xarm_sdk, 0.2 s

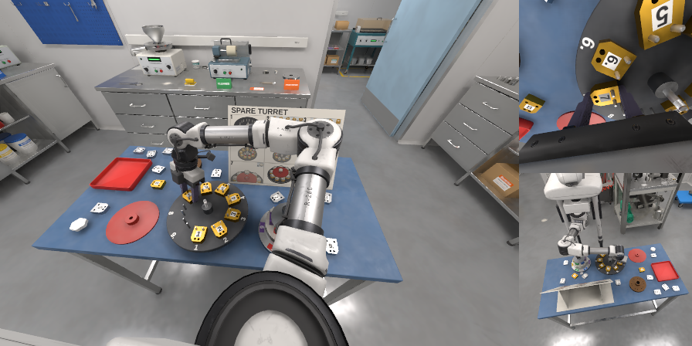R 584 308 57, -22 11 -97, -45 -89 0, 46. Base. Head 8 46. Camera 250 11 553, 69 10 -72, 14 -99 0
arm.set_servo_cartesian([583.6, 307.5, 56.7, 180.0, 14.1, -26.7])
arm.set_gripper_position(354)
base.move(0.0, 0.0, 0.0)
head.move(8.2, 46.0)

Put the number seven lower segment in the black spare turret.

arm.set_servo_cartesian([583.5, 307.6, 56.7, 180.1, 14.1, -26.7])
arm.set_gripper_position(447)
base.move(-0.2, 0.1, 0.0)
